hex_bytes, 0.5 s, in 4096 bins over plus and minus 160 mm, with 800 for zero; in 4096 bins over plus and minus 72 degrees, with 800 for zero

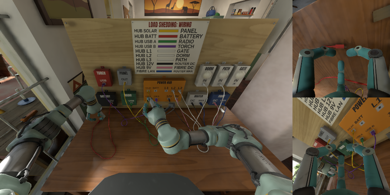R 18 349 428, -31 0 95, 16 99 5, 32, tips 0 -24 146, 21 12 147, -20 12 146. L -361 565 501, 0 100 0, -18 0 98, 30, tips 0 23 133, 20 -11 133, -20 -12 133. Base. Head 0 36. Camera 607, 0 59 81, 100 0 0

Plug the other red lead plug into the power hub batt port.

800800800800800800C608008008008008008008008008008588319D5800800800C96800800800800800800800800800800800800800800
